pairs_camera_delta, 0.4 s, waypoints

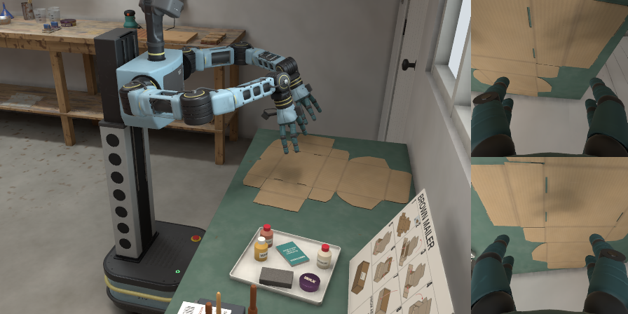R 209 -56 1619, 32 87 37, 34 -47 81, 112, tips 19 -66 131, 19 66 131, -19 66 131, -19 -66 131. L 313 -168 1892, 49 86 14, 32 -33 89, 112, tips 19 66 131, 19 -66 131, -19 -66 131, -19 66 131. Base. Camera 1619, 1 -89 -46

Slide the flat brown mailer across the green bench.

R: position x=+47 y=+105 z=-30 rotation rx=-1.6 ry=+6.9 rz=-8.3 thumb thumb_x=+0 thumb_y=+0 thumb_z=+0 index index_x=+0 index_y=+0 index_z=+0 middle middle_x=+0 middle_y=+0 middle_z=+0 ring ring_x=+0 ring_y=+0 ring_z=+0 | L: position x=+79 y=+68 z=+6 rotation rx=-0.1 ry=+2.3 rz=+0.2
